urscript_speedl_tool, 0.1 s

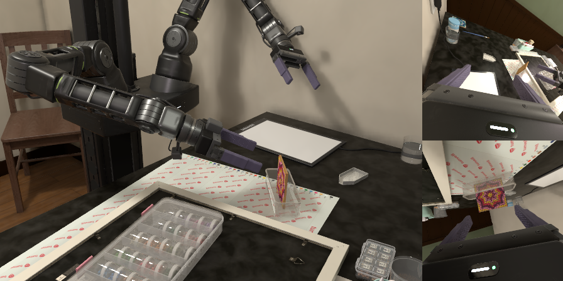R 103 441 894, 92 39 0, -1 0 100, 110. L 294 365 1272, 28 50 -82, -84 -28 -46, 110. Camera 567, 0 41 91, 100 0 0

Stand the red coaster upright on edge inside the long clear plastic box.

speedl(in_tool([-0.054, 0.000, -0.083, 0.00, 0.00, 0.00]), a=5) # right
rq_move(1) # right
speedl(in_tool([0.000, 0.000, 0.000, 0.00, 0.00, 0.00]), a=5) # left
rq_move(0) # left
